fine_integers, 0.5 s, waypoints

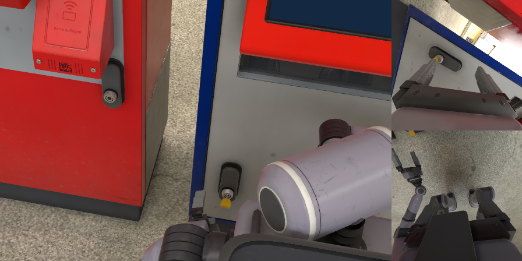R 341 2 646, 0 0 -100, 0 -100 0, 94. L 492 254 357, 99 4 -14, 12 34 93, 94. Camera -577 187 1750, 70 7 -71, 17 -98 6
34134,246,64638,-31399,16,-14,9400,49248,25429,35741,10102,15000,9250,9400

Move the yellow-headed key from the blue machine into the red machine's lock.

34135,245,64626,-31399,15,-6,9400,52284,20354,29067,13374,11217,10147,9400
